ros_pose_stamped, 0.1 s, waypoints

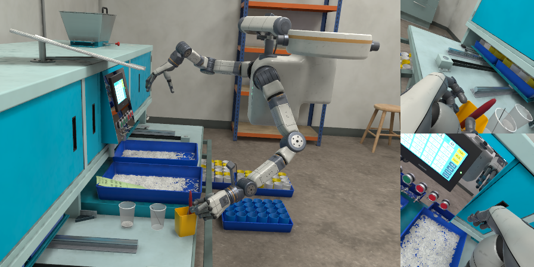R 525 -82 363, 0 0 -100, 100 0 0, 96, tips 15 -12 123, 21 106 124, 4 106 125, -13 107 122, -28 104 102. L 335 497 52, 91 -13 -39, -16 -99 -5, 15, tips 17 -25 107, 17 -67 108, 7 -44 70, -10 -41 62, -22 -40 56. Camera 302 1685 665, 1 -96 -28, -100 -3 5
right_pose: {position: {x: 0.5246, y: -0.0821, z: 0.3629}, orientation: {x: -0.707, y: -0.707, z: 0.000, w: 0.000}}
right_gripper: {position: 0.0960}
right_thumb: {thumb_x: 0.0149, thumb_y: -0.0120, thumb_z: 0.1231}
right_index: {index_x: 0.0211, index_y: 0.1056, index_z: 0.1242}
right_middle: {middle_x: 0.0039, middle_y: 0.1063, middle_z: 0.1253}
right_ring: {ring_x: -0.0126, ring_y: 0.1067, ring_z: 0.1216}
right_little: {little_x: -0.0282, little_y: 0.1043, little_z: 0.1022}
left_pose: {position: {x: 0.3351, y: 0.4965, z: 0.0517}, orientation: {x: 0.830, y: -0.083, z: 0.552, w: 0.022}}
left_gripper: {position: 0.0147}
left_thumb: {thumb_x: 0.0175, thumb_y: -0.0254, thumb_z: 0.1069}
left_index: {index_x: 0.0174, index_y: -0.0665, index_z: 0.1081}
left_middle: {middle_x: 0.0066, middle_y: -0.0437, middle_z: 0.0699}
left_ring: {ring_x: -0.0103, ring_y: -0.0413, ring_z: 0.0616}
left_little: {little_x: -0.0222, little_y: -0.0403, little_z: 0.0559}

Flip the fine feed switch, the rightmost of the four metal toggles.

right_pose: {position: {x: 0.5247, y: -0.0821, z: 0.3631}, orientation: {x: -0.707, y: -0.707, z: 0.000, w: 0.000}}
left_pose: {position: {x: 0.3185, y: 0.4990, z: 0.0642}, orientation: {x: 0.829, y: -0.083, z: 0.552, w: 0.022}}
left_gripper: {position: 0.0143}
left_thumb: {thumb_x: 0.0175, thumb_y: -0.0264, thumb_z: 0.1064}
left_index: {index_x: 0.0173, index_y: -0.0674, index_z: 0.1081}
left_middle: {middle_x: 0.0066, middle_y: -0.0437, middle_z: 0.0739}
left_ring: {ring_x: -0.0104, ring_y: -0.0413, ring_z: 0.0628}
left_little: {little_x: -0.0222, little_y: -0.0403, little_z: 0.0579}
